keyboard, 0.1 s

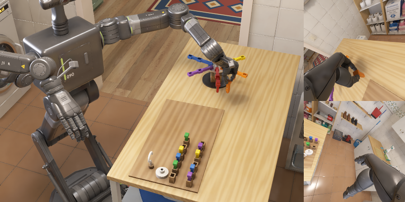R -290 974 1072, 0 100 0, 68 0 -73, 96, tips 15 -12 123, 21 106 124, 4 106 125, -13 107 122, -28 104 102. L 308 1159 1559, 0 100 0, -81 0 -58, 5, tips 15 -32 124, 16 -59 126, 7 -45 63, -10 -43 56, -22 -42 51. Base. Camera 1352, -2 63 78, 100 3 0

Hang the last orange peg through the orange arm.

L> d16 r2 w24 q3 x5
